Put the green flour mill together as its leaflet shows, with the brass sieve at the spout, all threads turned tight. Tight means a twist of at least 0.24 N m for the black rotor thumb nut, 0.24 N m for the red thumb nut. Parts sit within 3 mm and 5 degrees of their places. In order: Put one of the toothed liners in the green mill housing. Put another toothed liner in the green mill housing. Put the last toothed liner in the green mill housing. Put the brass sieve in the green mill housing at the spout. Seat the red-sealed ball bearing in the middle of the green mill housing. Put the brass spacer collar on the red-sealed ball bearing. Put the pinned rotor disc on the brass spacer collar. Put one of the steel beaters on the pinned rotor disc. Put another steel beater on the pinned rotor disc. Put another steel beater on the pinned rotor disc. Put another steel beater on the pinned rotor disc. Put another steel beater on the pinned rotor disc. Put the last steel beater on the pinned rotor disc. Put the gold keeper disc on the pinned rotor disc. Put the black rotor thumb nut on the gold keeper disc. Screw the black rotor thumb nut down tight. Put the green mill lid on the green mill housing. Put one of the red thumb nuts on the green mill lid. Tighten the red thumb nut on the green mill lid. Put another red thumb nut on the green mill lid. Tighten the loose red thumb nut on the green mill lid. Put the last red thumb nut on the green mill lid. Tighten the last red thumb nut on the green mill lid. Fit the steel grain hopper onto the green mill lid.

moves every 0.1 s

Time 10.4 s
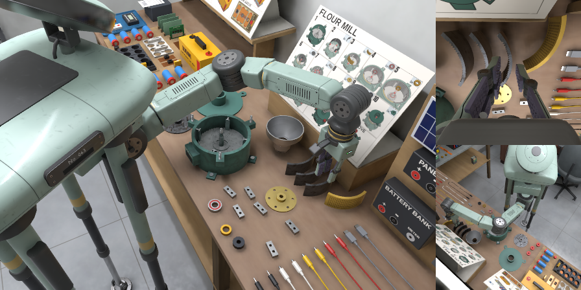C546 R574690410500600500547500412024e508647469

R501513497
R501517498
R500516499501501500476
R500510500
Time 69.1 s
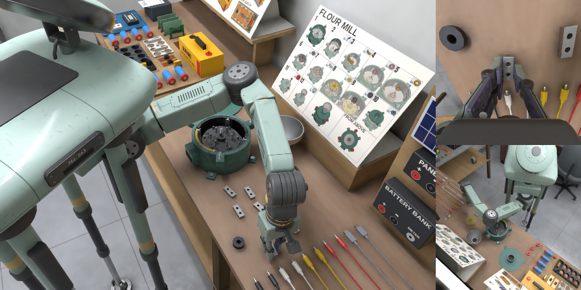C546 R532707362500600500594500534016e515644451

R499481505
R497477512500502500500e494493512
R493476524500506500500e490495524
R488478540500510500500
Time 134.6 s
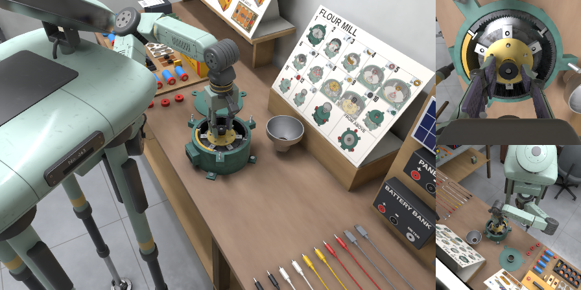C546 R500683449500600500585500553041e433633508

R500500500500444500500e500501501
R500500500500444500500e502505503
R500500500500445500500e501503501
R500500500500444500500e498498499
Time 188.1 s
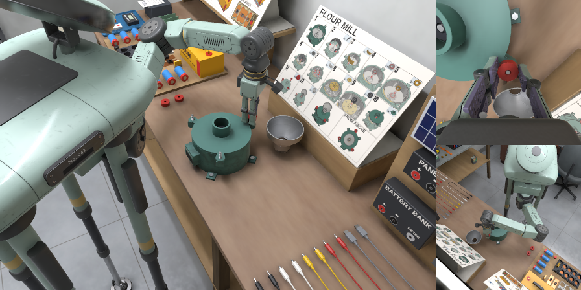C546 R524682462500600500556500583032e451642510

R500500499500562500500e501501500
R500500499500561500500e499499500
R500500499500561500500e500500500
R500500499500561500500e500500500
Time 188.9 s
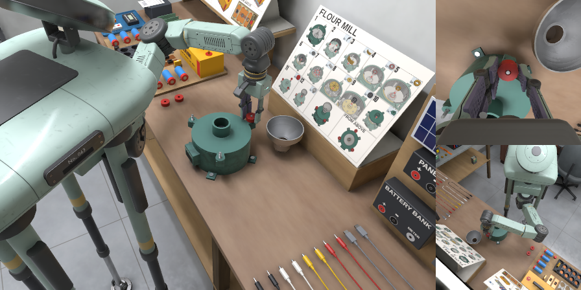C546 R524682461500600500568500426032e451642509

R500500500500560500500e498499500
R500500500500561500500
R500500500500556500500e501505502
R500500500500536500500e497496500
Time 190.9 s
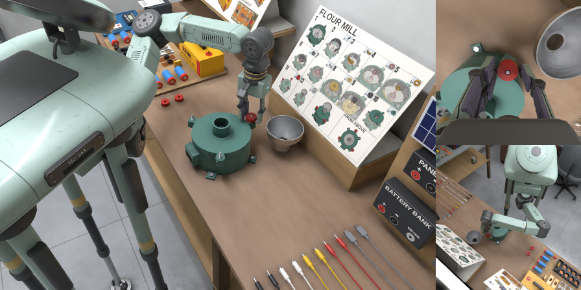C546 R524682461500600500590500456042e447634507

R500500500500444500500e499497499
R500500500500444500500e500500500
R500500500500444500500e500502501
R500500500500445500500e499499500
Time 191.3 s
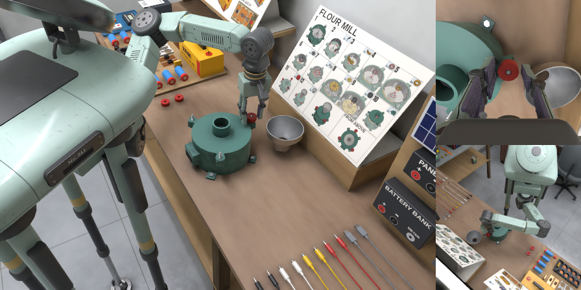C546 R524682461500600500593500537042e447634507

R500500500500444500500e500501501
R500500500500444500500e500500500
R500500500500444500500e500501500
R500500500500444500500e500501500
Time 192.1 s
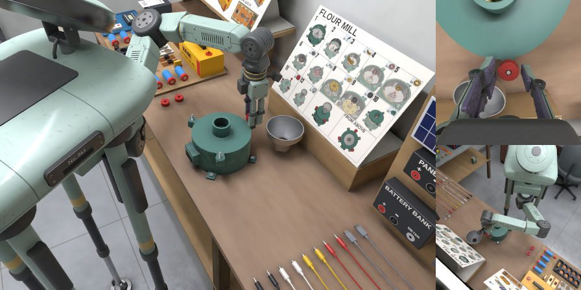C546 R524682461500600500456500590042e447634507

R500500500500444500500e500501501
R500500500500445500500e500499500
R500500500500444500500e501502500
R500500500500444500500e500500500
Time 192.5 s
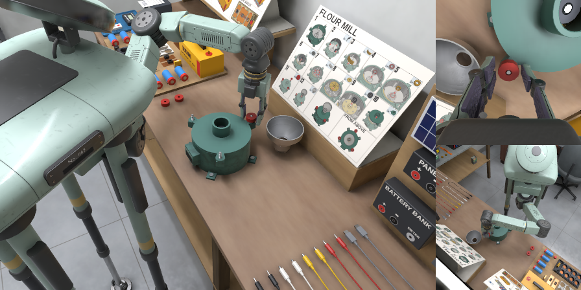C546 R524682461500600500404500528042e447634507

R500500500500445500500e500500500
R500500500500449500460
R500500499500467500460e497492497
R500499500500487500460
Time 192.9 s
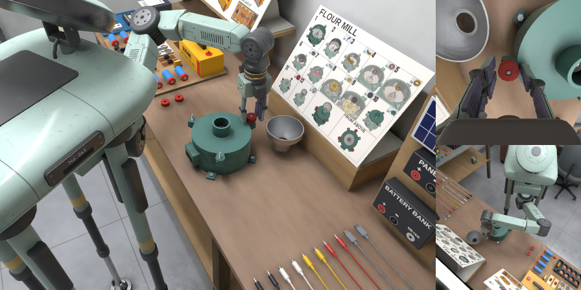C546 R524682461500600500408500461039e446631506

R500500500500498500461
hold
hold
R500501501500504500500
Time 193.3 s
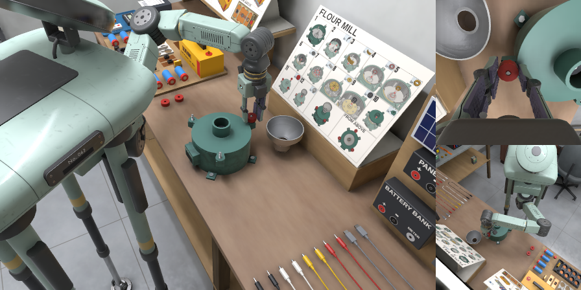C546 R524682461500600500409500459032e446631506

R500501501500525500500
R500501501500547500500
R500501501500558500500e511528509
R501501501500561500500
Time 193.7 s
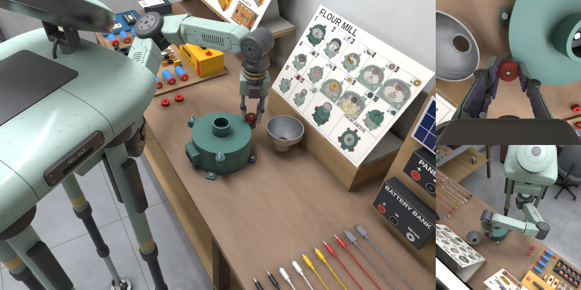C546 R524682461500600500401500515032e449639509

R501501501500561500500e505512503
R501501501500562500500e500500500
R501501500500561500500e501501500
R501501500500562500500e499499500
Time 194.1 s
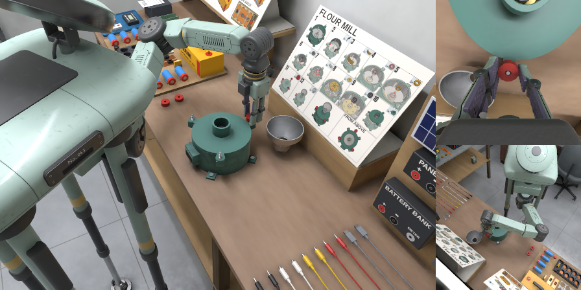C546 R524682461500600500440500580032e450642509

R501501500500562500500e501501500
R501501500500562500500e500500500
R501501500500561500500e500500500
R501501499500561500500e501501500
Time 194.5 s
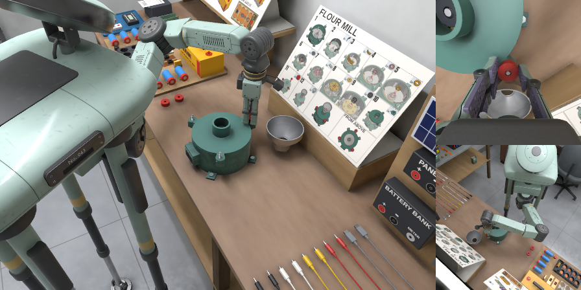C546 R524682462500600500536500593032e450642509

R501501499500561500500e500499500
R501501499500561500500e501502501
R501501499500561500500e500500500
R501501499500560500500e501501500
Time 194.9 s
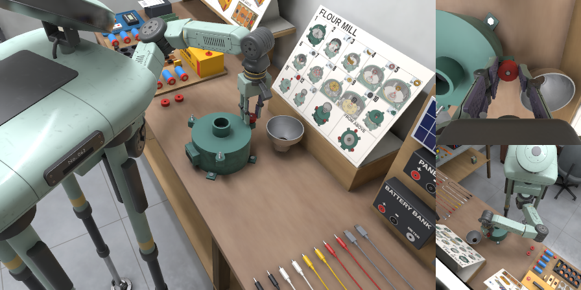C546 R524682462500600500596500529032e451642509

R500501499500560500500e501501500
R500501499500561500500e499499500
R500501499500561500500e500500500
R500501499500561500500e499499500
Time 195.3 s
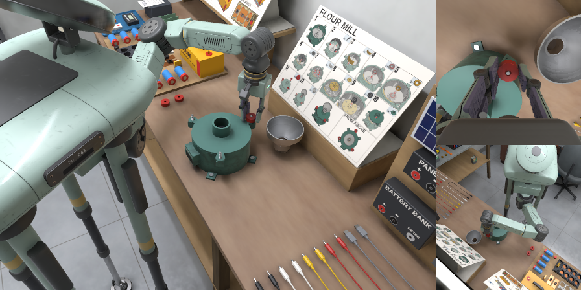C546 R524682462500600500583500444032e451642509

R500501499500561500500e500502501
R499501499500561500500e500500500
R499501499500560500500
R499501500500556500500e504510502
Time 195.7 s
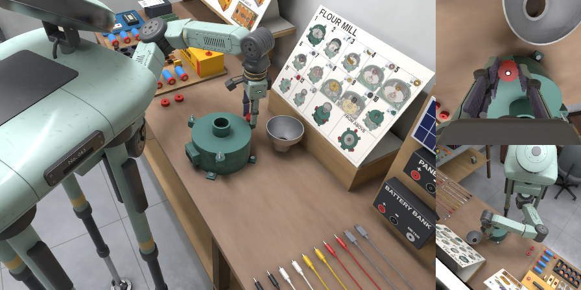C546 R524682461500600500509500400032e451644510

R499501500500537500500
hold
hold
hold
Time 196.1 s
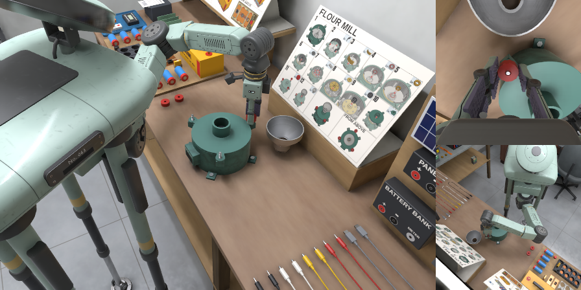C546 R524682461500600500476500403032e452645510

R499501500500500500510
hold
hold
hold
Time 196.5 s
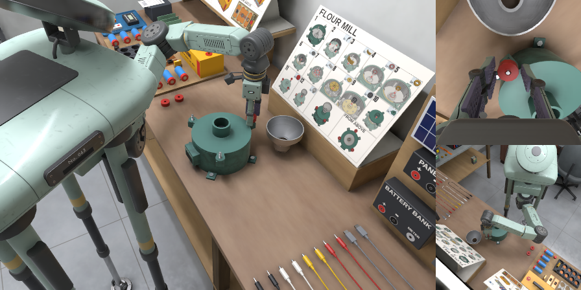C546 R524682461500600500476500403042e452646510

hold
hold
R501499500500487500500
R501499500500466500500e493482496
R500500500500450500500
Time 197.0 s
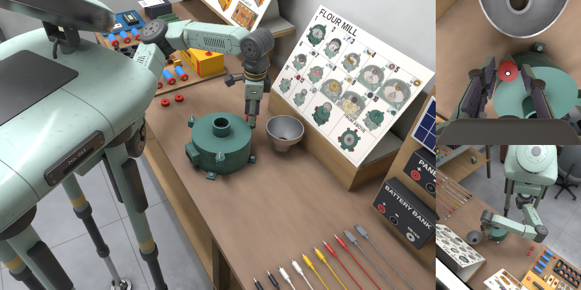C546 R524682461500600500499500400042e451642509

R499500500500445500500
R500500500499445500500
R500500500499445500500e495489496
R500500500500444500500e499497499
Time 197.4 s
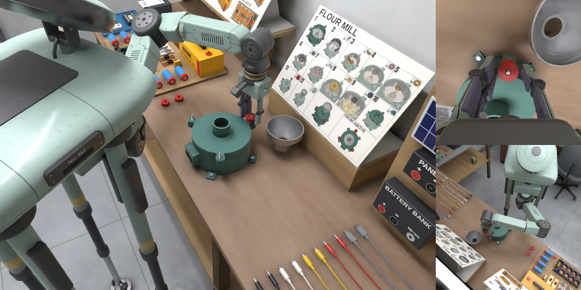C546 R524682461500600500573500432042e447634507

R500500500500446500500e500500500
R500500500500446500500e501503501
R500500500500444500500e499500500
R500500500500445500500e500501500
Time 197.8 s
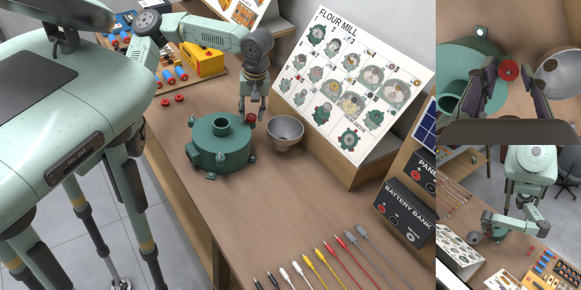C546 R524682461500600500600500507042e447634507

R500500500500445500500e500501501
R500500500500444500500e500500500
R500500500500445500500e500502501
R500500500500444500500e499500500
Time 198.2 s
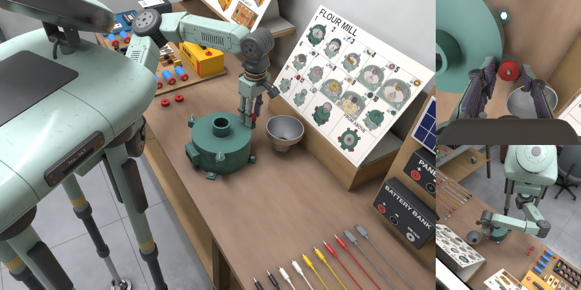C546 R524682461500600500563500577042e447634507

R501500500500444499500e500501501
R500500500500444500500e500501501
R500500500500444500500e500500500
R500500500500444500500e499497498
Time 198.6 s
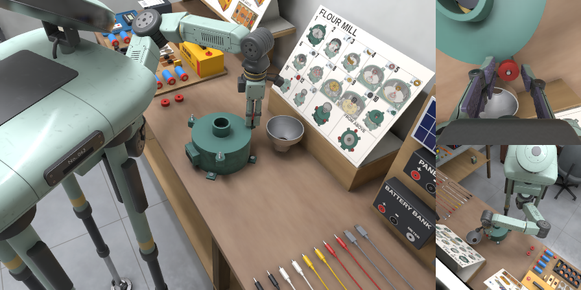C546 R524682461500600500485500599042e447634507

R500500500500445500500e498496499
R500500500500444500500e500500500
R500500500500445500500e500499500
R500500500500445500500e500502501
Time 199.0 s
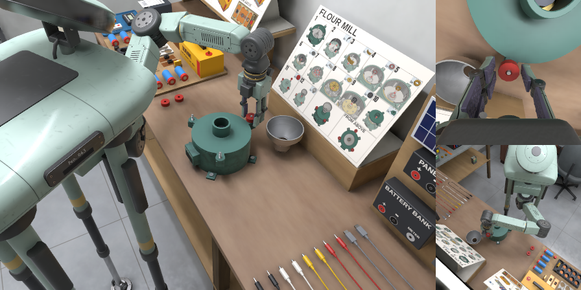C546 R524682461500600500418500557042e447633507

R500499500500444500500e500500500
R500500500500445500500e500500500
R500500500500444500500e499497499
R500500500500457500460e500502501
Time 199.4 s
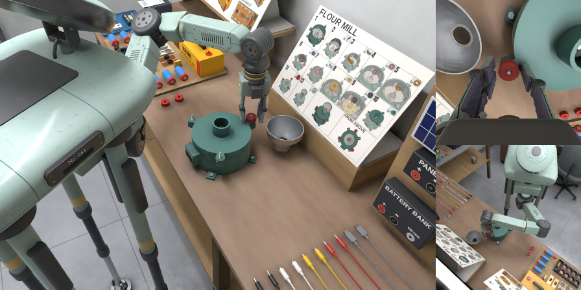C546 R524682461500600500402500478042e447633507

R500500500500478500460
R500500500500494500460
R500500500500500500462
hold
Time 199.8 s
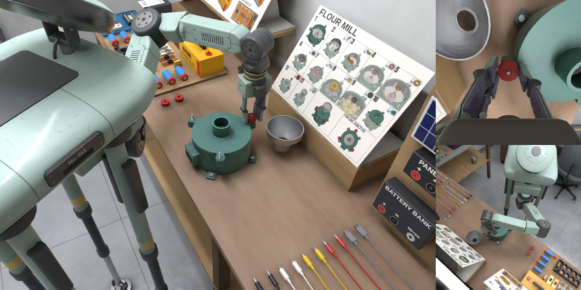C546 R524682461500600500408500460033e447634507

hold
R500500500500513500500
R500500500500537500500e507519507
R500500500500554500500
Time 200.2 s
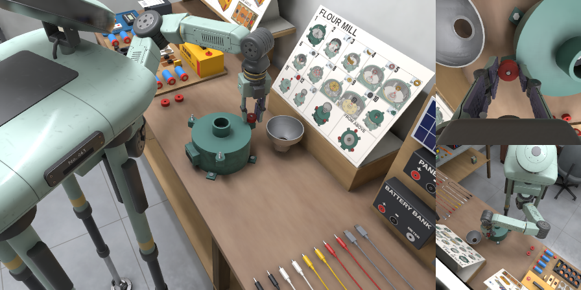C546 R524682461500600500401500484032e448637508

R500500500500559500500e508520506
R500500500500559500500e504509502
R500500500500561500500e500501500
R500500500500560500500e501502500
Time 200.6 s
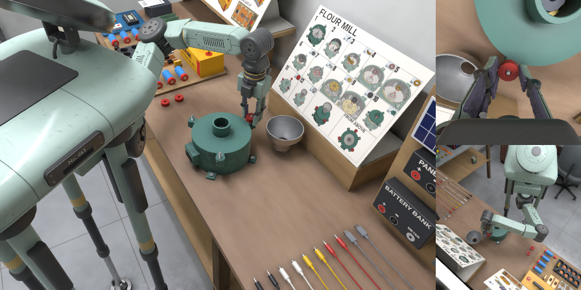C546 R524682461500600500425500566032e450642509

R501500500500561500500e500499500
R501500500500560500500e501501500
R501500500500560500500e500500500
R501500500500561500500e500500500
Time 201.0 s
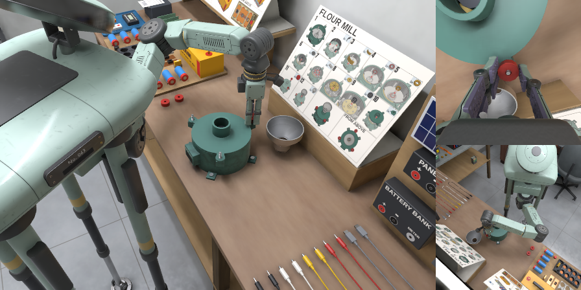C546 R524682461500600500505500600032e451643510

R500500500500560500500e501500500
R501500500500561500500e500497499
R501500499500562500500e501501500
R500500499500560500500e500500500
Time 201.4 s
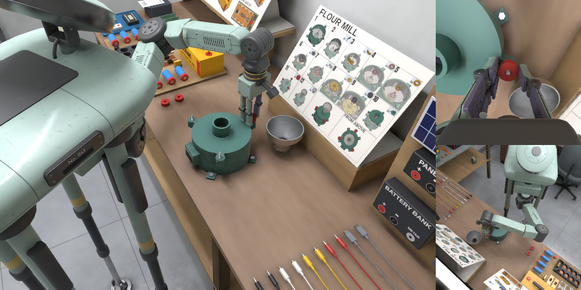C546 R524682462500600500581500558032e451643510

R500500499500560500500e500499500
R500500499500561500500e500500500
R500500499500560500500e499499500
R500500499500559499500e501502500
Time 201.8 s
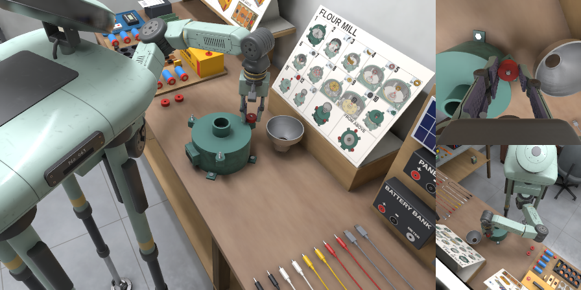C546 R524682462500600500597500474032e451642509

R500500499500561499500e499499500
R500500500500563500500e501501500
R501500501500561500500e501501500
R500500500500562500500e499499500
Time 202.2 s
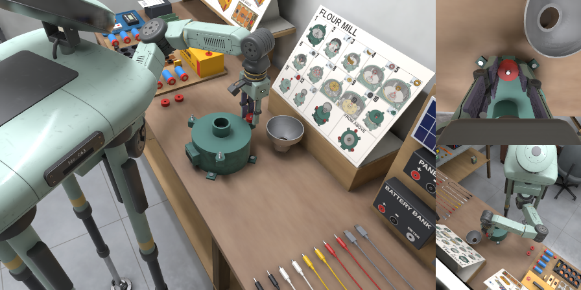C546 R524682461499600500541500409033e451643509

R501500500500563499500e500500500
R500500500500549500500
R501500500500526500500
hold
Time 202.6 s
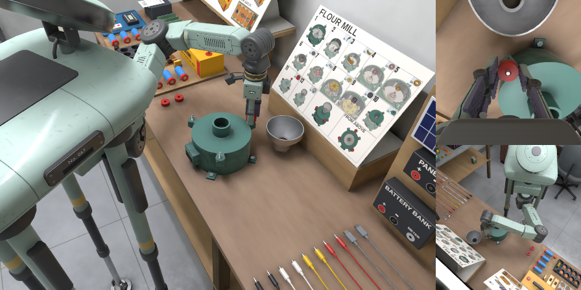C546 R524683461499600500476500403032e452644510

R500500500500503499500
hold
R500500500500503500500
hold
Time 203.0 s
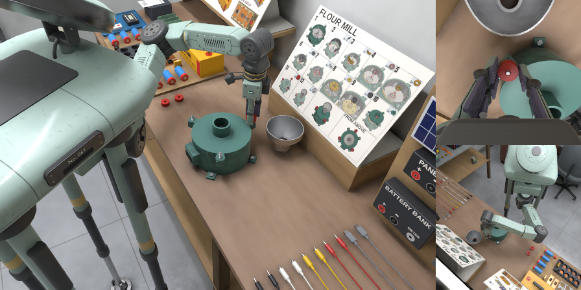C546 R524683461500600500473500404032e452645510

hold
R500500500500501500510
hold
hold
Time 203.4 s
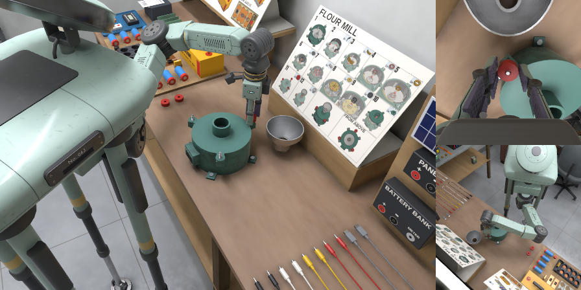C546 R524682461500600500472500404037e452645510

hold
R500499500
R500492500
R500484500500500500506
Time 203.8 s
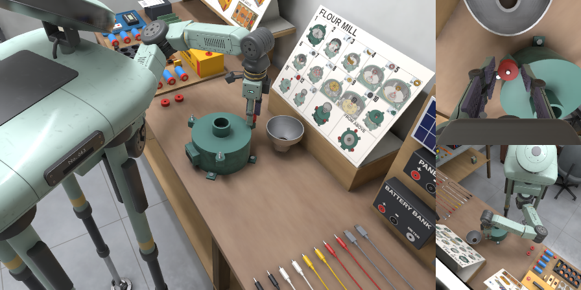C546 R524681461500600500472500404042e452644510

R498481502500498500500
R495482505500495500500
R488492511500485500500
R481501516500474500500
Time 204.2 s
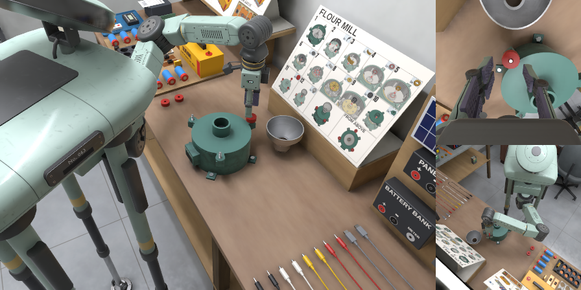C546 R522675464500600500483500402048e448641509

R475507521500464500500
R472509525500457500500e453490500
R473509525500455500500
R473508524499453500500
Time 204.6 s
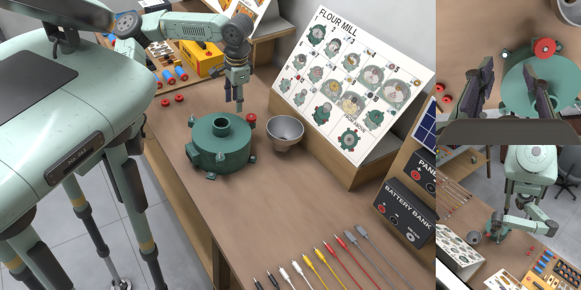C546 R510678474500600500541500409048e430637510

R475508522499453500500
R476508521500453500500
R476508520500454501500
R476507521500453501500e469502494
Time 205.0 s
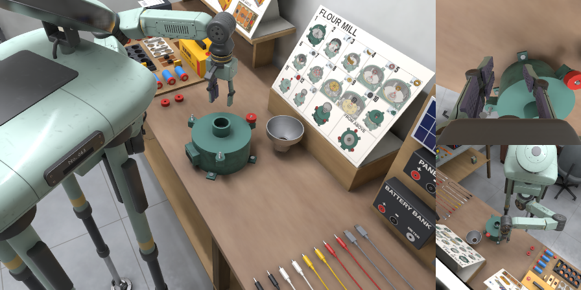C546 R500682483500600500590500457048e413633506

R477508521500453500500
R477508520500453500500e472505493
R477507519500454500500e474507493
R477507520500453500500
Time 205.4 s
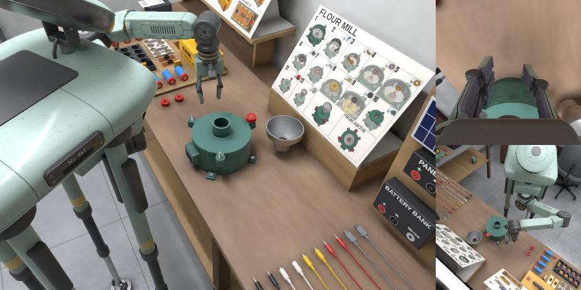C546 R490685492500600500597500525048e401636503

R477507521500453500500e475501489
R477507521500453500500e476505490
R476508521500453500500e476501487
R475509522500453501500e477497485
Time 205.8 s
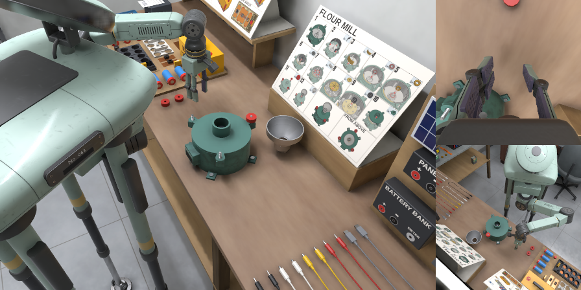C546 R480688501501600500558500582048e390637498

R474508523500453501500e478506489
R473509524500454500500e478507488
R472509525500455500500
R473509523501459500500
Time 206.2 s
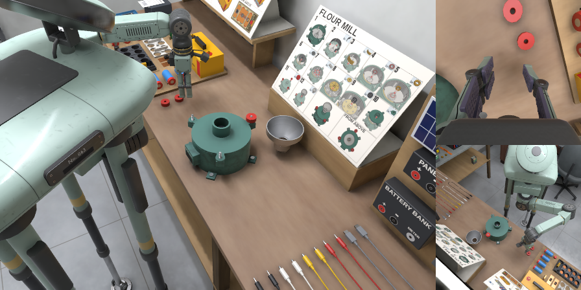C546 R468692511500600499493501600048e380638492

R478509520501467500500
R485510513500479500500e491509496
R491512507500489500500e494519503
R496514503e496519505
